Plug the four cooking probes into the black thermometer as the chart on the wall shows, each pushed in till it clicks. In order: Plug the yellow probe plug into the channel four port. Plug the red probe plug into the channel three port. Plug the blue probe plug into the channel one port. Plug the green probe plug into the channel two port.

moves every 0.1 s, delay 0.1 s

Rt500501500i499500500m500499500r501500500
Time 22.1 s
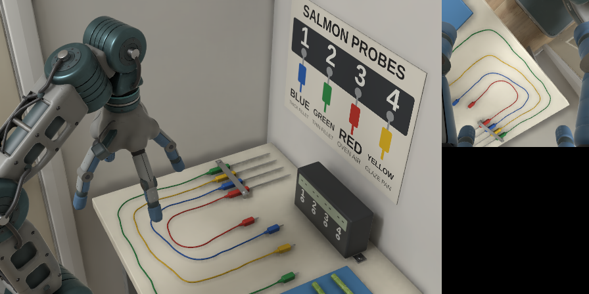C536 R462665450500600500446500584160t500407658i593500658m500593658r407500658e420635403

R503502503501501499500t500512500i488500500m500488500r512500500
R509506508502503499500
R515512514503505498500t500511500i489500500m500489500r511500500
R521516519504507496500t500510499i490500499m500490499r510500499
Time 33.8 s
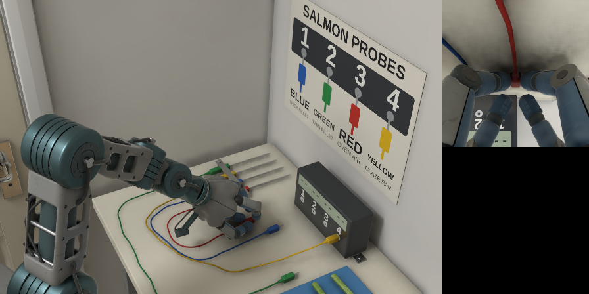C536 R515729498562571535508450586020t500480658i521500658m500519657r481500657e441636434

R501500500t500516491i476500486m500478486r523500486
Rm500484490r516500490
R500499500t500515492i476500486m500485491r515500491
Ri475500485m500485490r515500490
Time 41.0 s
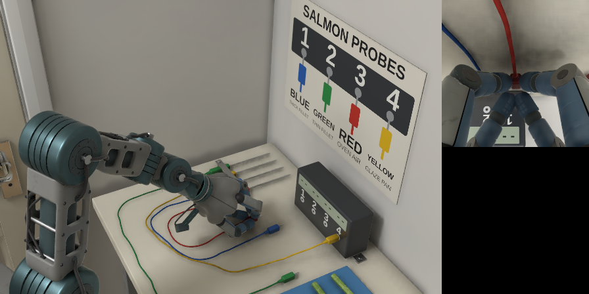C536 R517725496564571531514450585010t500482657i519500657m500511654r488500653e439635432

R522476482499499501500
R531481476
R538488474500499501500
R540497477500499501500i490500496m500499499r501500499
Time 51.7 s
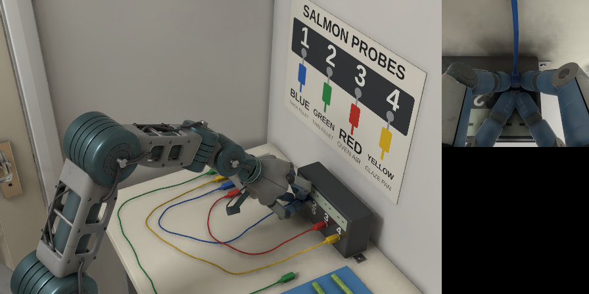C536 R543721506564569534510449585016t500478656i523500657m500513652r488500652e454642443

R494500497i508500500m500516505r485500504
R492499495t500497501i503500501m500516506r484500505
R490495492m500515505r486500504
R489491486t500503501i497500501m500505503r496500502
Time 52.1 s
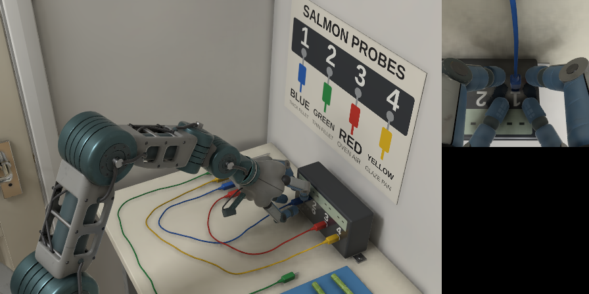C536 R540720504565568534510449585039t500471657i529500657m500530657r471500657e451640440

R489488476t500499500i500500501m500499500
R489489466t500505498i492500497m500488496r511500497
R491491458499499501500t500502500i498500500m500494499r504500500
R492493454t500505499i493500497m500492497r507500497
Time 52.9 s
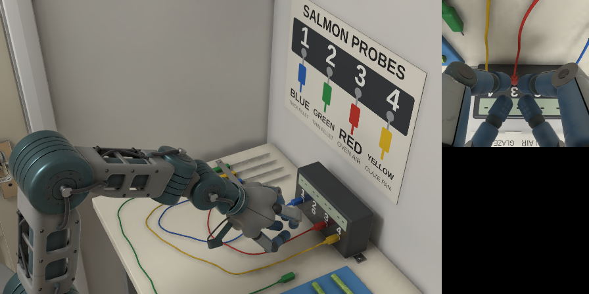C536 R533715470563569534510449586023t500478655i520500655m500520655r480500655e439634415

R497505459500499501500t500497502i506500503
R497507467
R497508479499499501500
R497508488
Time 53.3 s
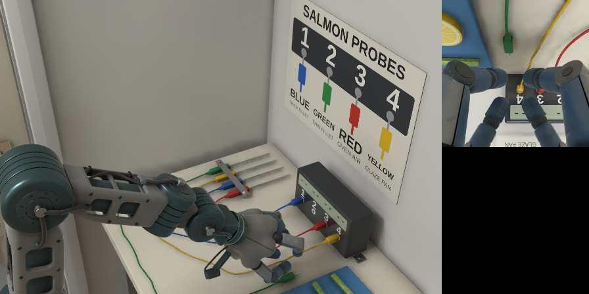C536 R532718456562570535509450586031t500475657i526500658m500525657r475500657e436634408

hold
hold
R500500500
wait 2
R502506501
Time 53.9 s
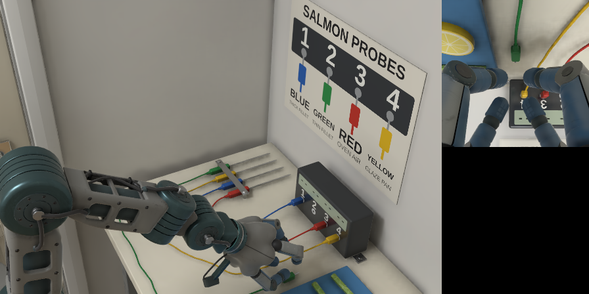C536 R532719455562571534509450586032t500475657i526500658m500525657r475500657e436634408

R504512503
R505517504500499501500
R505516503
R504514501501500500500
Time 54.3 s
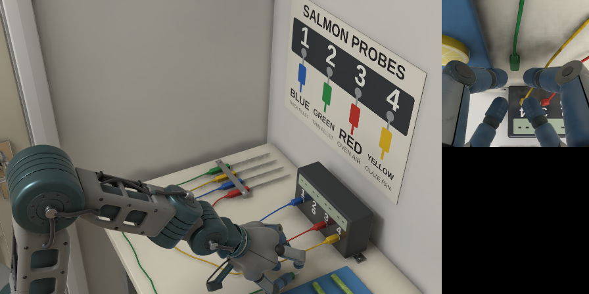C536 R534725456561571535509450586032t500475657i526500658m500525657r475500657e441635410

R502511501
R501508500
R500505500t500505500i495500500m500495500r504500501
R500504500
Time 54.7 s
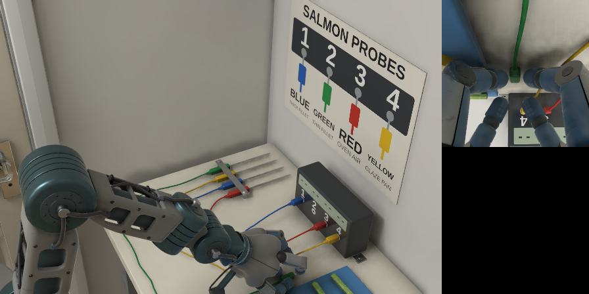C536 R534728457562571535509450586029t500477657i525500658m500525658r475500657e444636411

R500505500t500504501i495500500m500495500r504500500
R500504499t500504501i494500500m500495500r506500500
R500503499t500502499i494500498m500495498r506500498
Rt500509494i482500490m500484491r517500491
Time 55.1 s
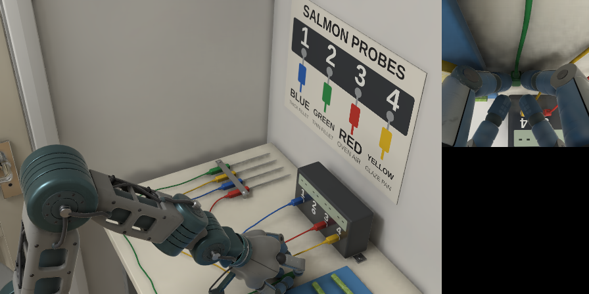C536 R534729457562571535509450586018t500482658i521500658m500518657r482500657e444636411

Rt500515490i473500484m500476485r524500485
Rt500512493i477500487m500483489r517500489
R500501500t500512494i477500486m500487492r513500492
Rt500513493i475500485m500486491r514500491
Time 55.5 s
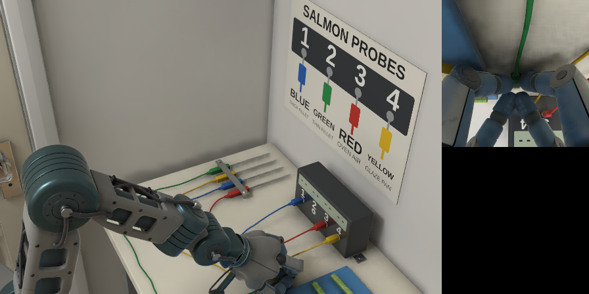C536 R534729457561571535509450586007t500484655i519500657m500509652r491500652e444636411

Ri474500484m500485490r515500490
Rt500514493
R500497500
R500492501
R500485504
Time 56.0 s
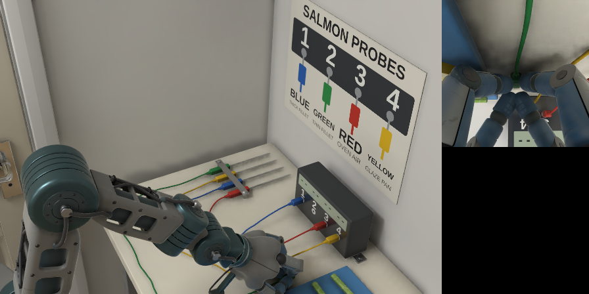C536 R534729457561571535509450586007t500483655i519500657m500509652r491500652e444636411

R499478509
R499475519
R499475532499501501500
R500481542e501501517
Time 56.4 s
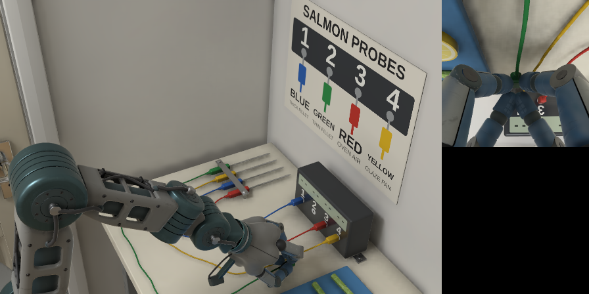C536 R534720462561571535509450586007t500483655i519500657m500509652r491500652e439635413

R503488549499502501500
R507497548
R511503547
R515508538500501500500
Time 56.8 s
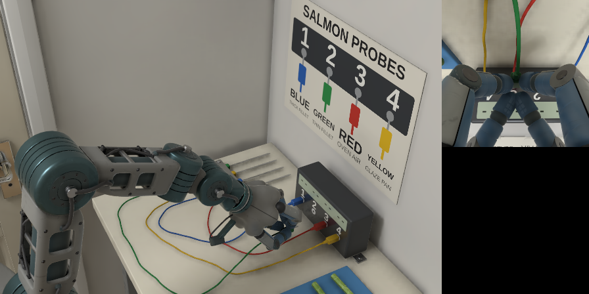C536 R536716482561572533512451586007t500483655i519500657m500509652r491500652e445636425

R516510527500501500500
R515509517500501500500
R511506510
R507503504
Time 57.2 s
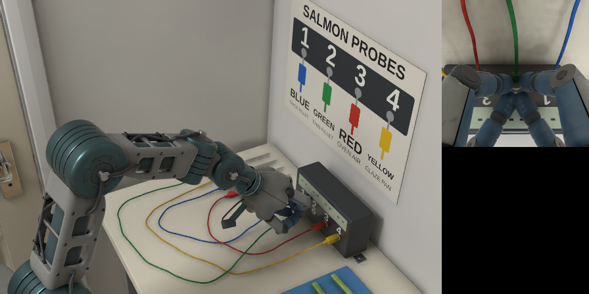C536 R542720492561573532513451586007t500483655i519500657m500509652r491500652e451639433

hold
hold
Rt500513493m500486491r514500491
R500500500
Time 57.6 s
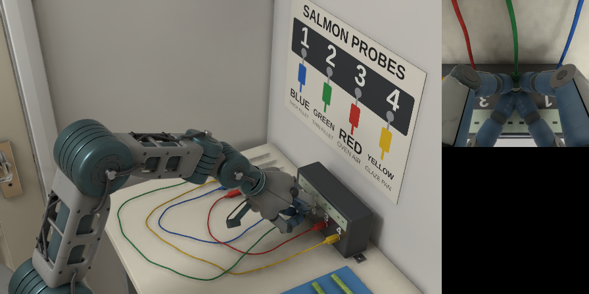C536 R543720493561572532513451586007t500483655i519500657m500509652r491500652e452640434

hold
R500499500
R500498500
R500498500
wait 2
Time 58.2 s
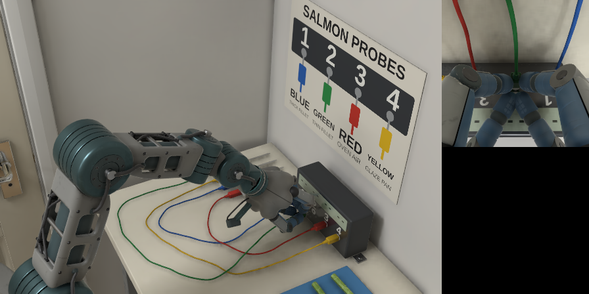C536 R543720493561572532513451586007t500483655i519500657m500509652r491500652e452640434

R502502501
R504504502t500514492i472500482m500483489r516500489
R506504503t500516492i470500481m500482488r518500488
R506501503t500516491i470500480
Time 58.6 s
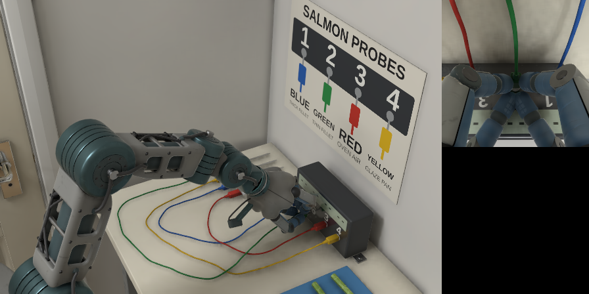C536 R544721494561572532513451586007t500484655i519500657m500509652r491500652e453640435

R507500503r518500487
R508500504500500499500
R509500504501500498500
R510500505502500497500
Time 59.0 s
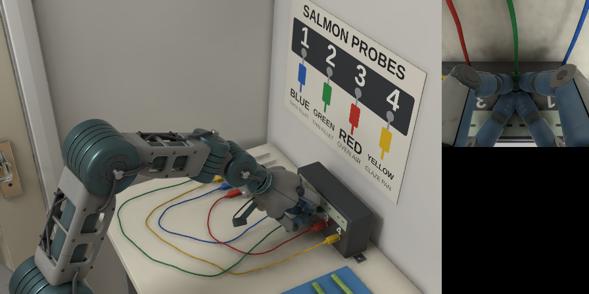C536 R547721495561572532512451586006t500484655i519500656m500509652r491500652e455641436

R510500505502500497500
R511500506502500496500
R510500505
hold
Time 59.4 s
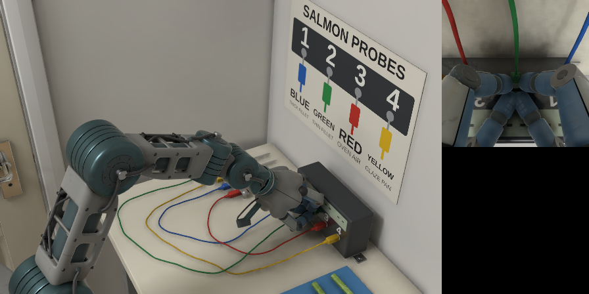C536 R548721496563570533511449585006t500484655i519500656m500509652r491500652e456642437

hold
R506500503t500509496i484500492m500490494r509500494
R505500503t500500501i499500500m500499500r501500500
R503500502t500498500i502500500m500502500r498500500
R502500501t500496500i504500500m500504500r496500500
R499501500t500493499i506500499m500510501r490500501
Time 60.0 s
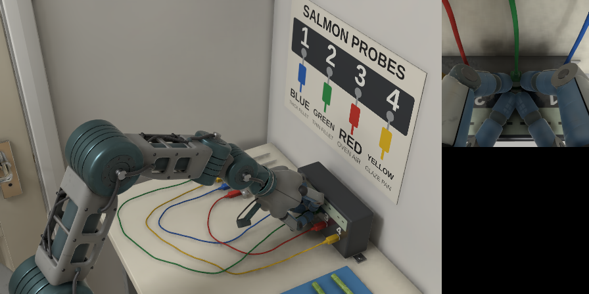C536 R549721496564569534511449585011t500481656i522500657m500511653r489500653e456642437

R497501499500500500500t500490501i508500500m500513503r487500503
R495500497t500490502i506500501m500515505r485500505
R492499495t500491502i507500501m500520505r480500505
R487495493t500489501i511500501m500527504r472500504
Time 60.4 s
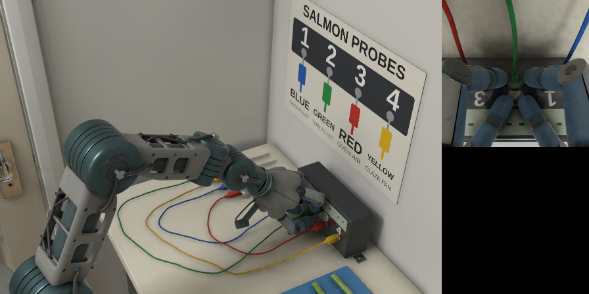C536 R547721495564569534510449585032t500471657i529500657m500522655r478500655e454641435

R481491491m500526502r473500502
R474485487t500494500m500509501r490500501
R468480483m500498500r502500500
R463476480r507500500
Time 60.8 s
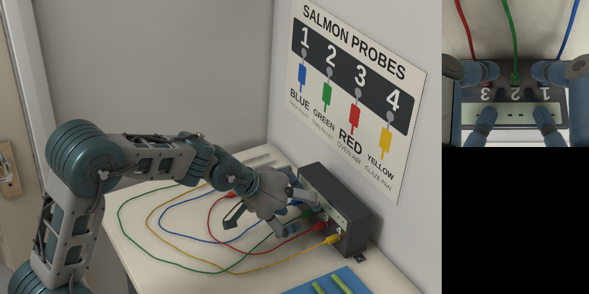C536 R538716490564569534510448585065t500461657i538500658m500545658r454500658e445636428

R461473479i501500500
R461470480
R463468481
R469470485
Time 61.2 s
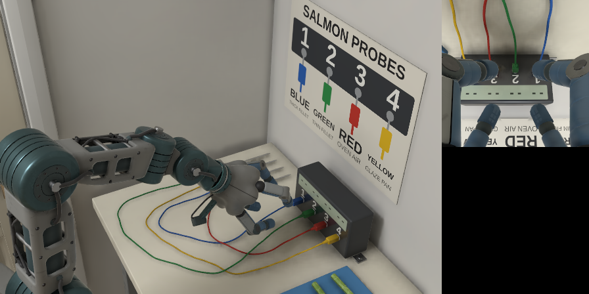C536 R522704482564569534510448585061t500461657i539500658m500540658r460500658e429633413

R477474489e482502473
R485480493e490502482
R491486494
R496493498
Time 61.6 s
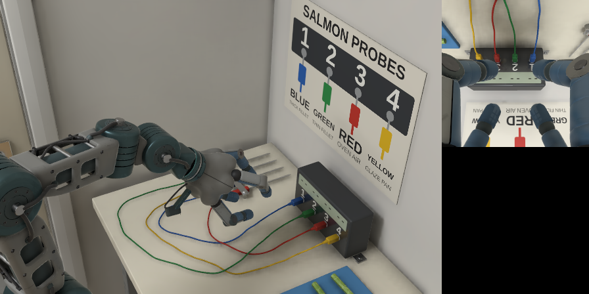C536 R513694477564569534510448585061t500461657i540500658m500540658r460500658e423634405

hold
hold
hold
hold
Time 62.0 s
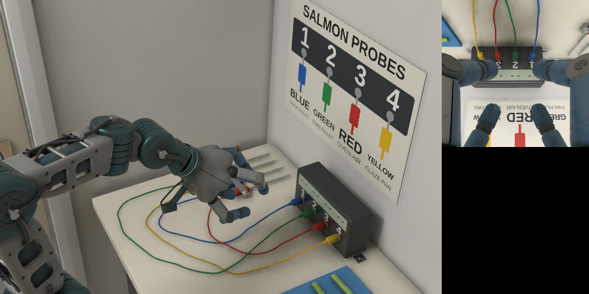C536 R513693477564569534511449585061t500461657i540500658m500540658r460500658e423634404

hold
hold
hold
hold
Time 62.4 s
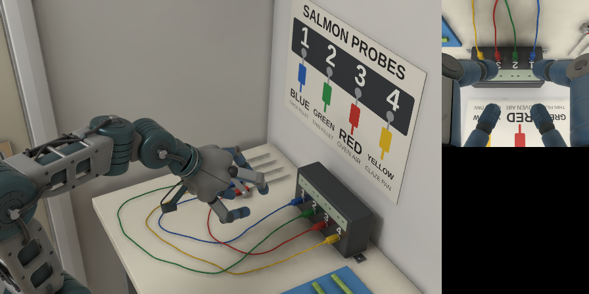C536 R513693477564569534511449585061t500461657i540500658m500540658r460500658e423634405

hold
hold
hold
hold
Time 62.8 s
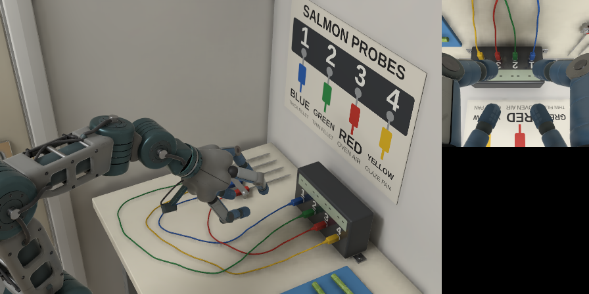C536 R513693477564569534511449585061t500461657i540500658m500540658r460500658e423634405

done
